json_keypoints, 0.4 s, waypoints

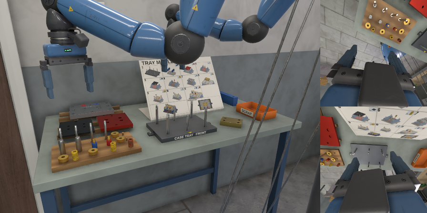R 531 13 243, 0 0 -100, 0 -100 0, 94. L 405 494 242, 0 0 -100, 0 -100 0, 94. Base. Camera -205 654 384, 75 -58 -31, -61 -79 -1
{"right": {"points": [531.3, 13.6, 362.9, 531.2, 70.5, 242.8, 531.2, -43.5, 242.9]}, "left": {"points": [404.9, 493.8, 362.4, 404.9, 436.7, 242.5, 404.9, 550.7, 242.4]}, "base": [0.0, 0.0, 0.000]}

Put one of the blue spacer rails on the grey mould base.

{"right": {"points": [533.2, -135.7, 360.1, 536.8, -97.2, 240.0, 529.5, -174.9, 240.2]}, "left": {"points": [405.5, 492.9, 362.7, 405.5, 435.8, 242.7, 405.4, 549.8, 242.7]}, "base": [0.3, -0.5, 0.000]}
